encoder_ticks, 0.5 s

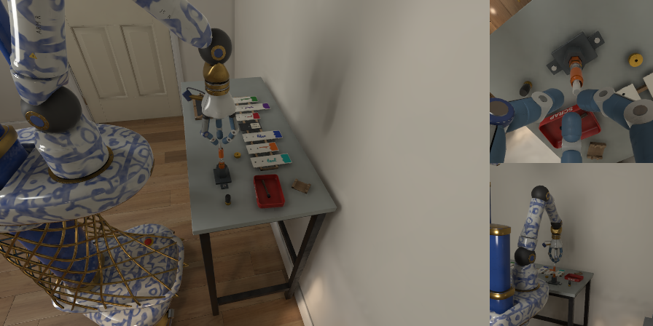R joints 11 15 18 119 -6 47 -22, 438 36 165, 1 0 -100, 83 55 1, 14, tips 0 -16 146, 12 7 146, -12 7 146. Torso joints 513. Base. Camera 445 -552 620, 8 72 -68, 100 -9 3
2169,2215,2253,3403,1978,2579,1792,14,0,-16,146,12,7,146,-12,7,146,513,0,0,2048

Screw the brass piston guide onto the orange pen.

2338,2233,2341,3384,1937,2594,1097,36,0,-26,146,22,13,146,-23,13,147,514,0,0,2048
